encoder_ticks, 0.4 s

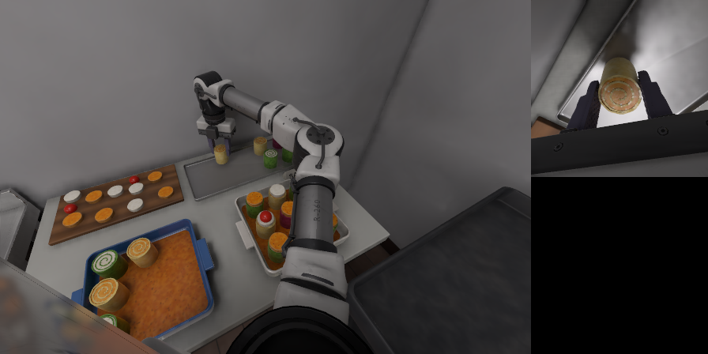R joints -4 98 -89 69 -82 94 -116, 729 393 55, -1 0 -100, 17 -99 0, 45. Torso joints 596. Base. Head 22 45. Camera 246 31 510, 65 26 -71, 37 -93 0
2002,3165,1039,2830,1110,3122,725,45,596,0,0,2048,2298,2560

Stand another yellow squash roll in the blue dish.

2057,3219,1092,2980,1165,3159,832,41,596,0,0,2048,2298,2560
